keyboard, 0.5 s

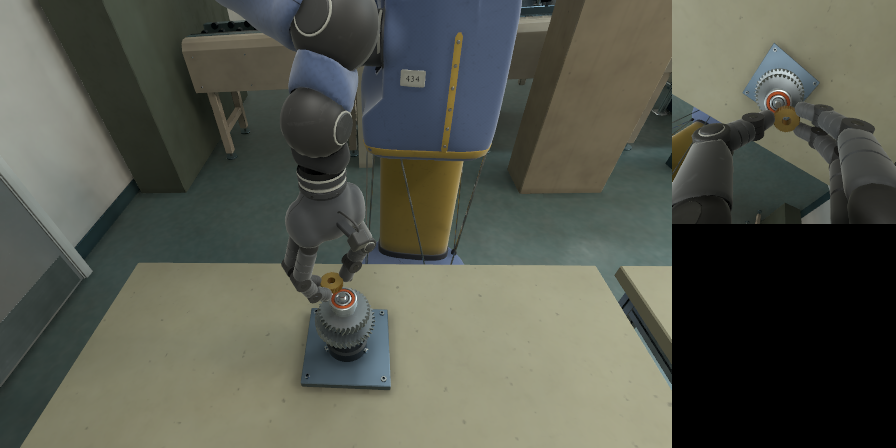R -36 438 363, -1 100 0, -87 0 -50, 25, tips 0 -23 175, 15 23 177, -15 24 177. Base. Camera 649, -5 67 74, 100 7 0

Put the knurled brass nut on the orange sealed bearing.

> d11 f11 s1 x14
